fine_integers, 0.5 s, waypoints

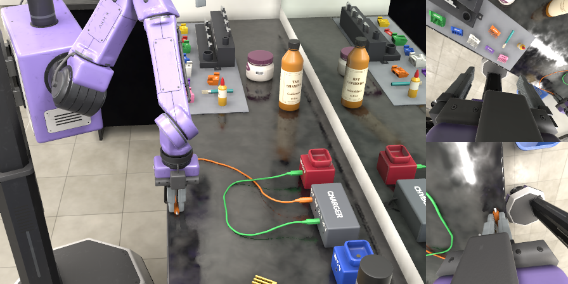R 213 -451 15, -5 1 -100, -96 28 5, 11. L 476 53 305, 0 0 -100, 0 -100 0, 94. Base. Camera -99 -1347 817, 34 76 -56, 91 -42 -1
21251,-45148,1524,18674,-24888,-620,1095,47649,5293,30484,31415,-2,-1,9400,0,0,0

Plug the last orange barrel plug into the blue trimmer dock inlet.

22295,-47167,4742,18683,-24855,-623,0,47604,5391,30530,31412,-5,9,9400,-5,0,-1
